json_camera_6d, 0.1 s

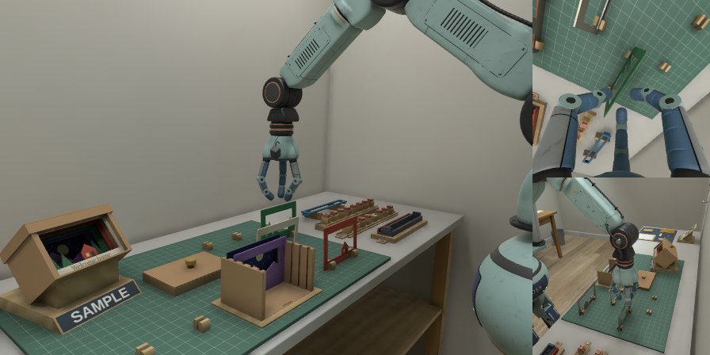R 35 44 1031, -2 99 17, -76 -13 63, 30, tips 0 -23 146, 20 12 146, -19 12 146. Base. Camera 349, 2 -98 -17
{"arm": {"position": [0.035, 0.044, 1.031], "rotation": [-0.646, 0.117, -0.755, -0.763, -0.125, 0.634], "gripper": 0.030, "thumb": [0.000, -0.023, 0.146], "index": [0.020, 0.012, 0.146], "middle": [-0.019, 0.012, 0.146]}, "base": [0.000, 0.000, 0.000]}

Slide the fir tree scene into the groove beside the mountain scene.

{"arm": {"position": [0.034, 0.046, 1.031], "rotation": [-0.646, 0.120, -0.754, -0.763, -0.129, 0.633], "gripper": 0.028, "thumb": [0.000, -0.021, 0.146], "index": [0.018, 0.011, 0.146], "middle": [-0.017, 0.010, 0.146]}, "base": [0.000, 0.000, 0.000]}
